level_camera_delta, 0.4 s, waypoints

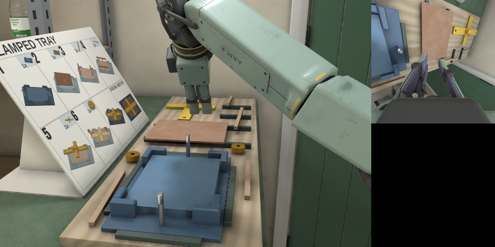R 27 189 681, 11 80 59, 7 -60 80, 25. Base. Camera 326, -1 33 94, 100 2 0

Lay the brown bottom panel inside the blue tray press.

R453521507517506503491 B500500500
